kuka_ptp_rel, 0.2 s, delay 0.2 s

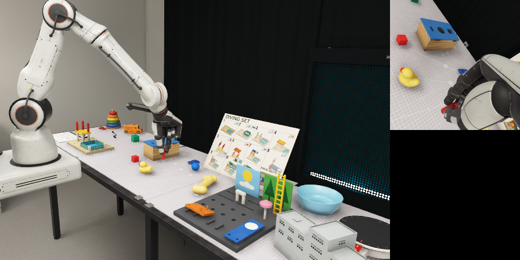R joints 32 14 123 46 45 -120, 535 -150 156, 1 -2 -100, 86 51 0, 3, tips 22 52 176, 33 75 178, 9 77 178, -15 59 83, -31 58 75. Torso joints 518. Base. Camera -280 -1204 587, 67 70 -25, 73 -68 3

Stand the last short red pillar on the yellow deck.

PTP_REL {A1 -5.96, A2 -2.10, A3 2.39, A4 1.67, A5 -2.37, A6 1.97}
GRIP(0.0)
